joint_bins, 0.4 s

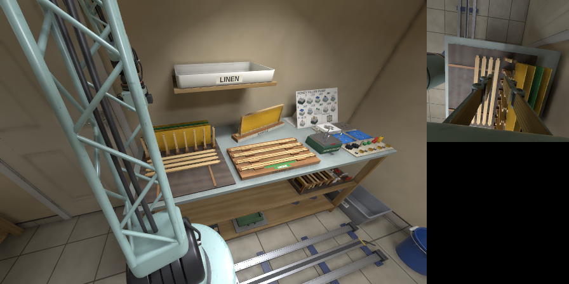R joints 81 14 119 -2 48 -79, 109 -570 206, -2 1 -100, -2 -100 -1, 34. Torso joints 35. Base. Head -106 37. Camera -44 127 629, -22 -77 -60, -96 27 0

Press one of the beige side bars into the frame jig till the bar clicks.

115 138 110 128 136 141 50 128 128 128 128 128 128
